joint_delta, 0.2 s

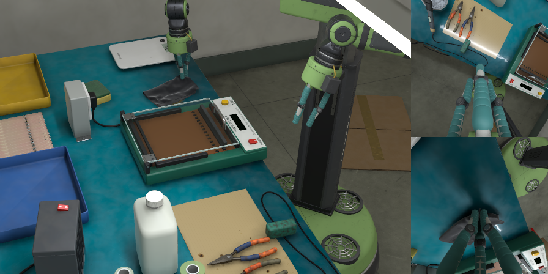R joints 53 109 -129 116 -116 16 153, 93 -454 786, 5 12 -99, -70 71 5, 5. L joints 82 37 -80 110 -108 80 -97, 506 67 1037, 31 -21 -93, 12 -96 25, 30. Torso joints 791. Camera 1810 391 1974, -73 -32 -60, -42 91 2

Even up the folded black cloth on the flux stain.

R410505588478821479191495 L500501500501500500500500
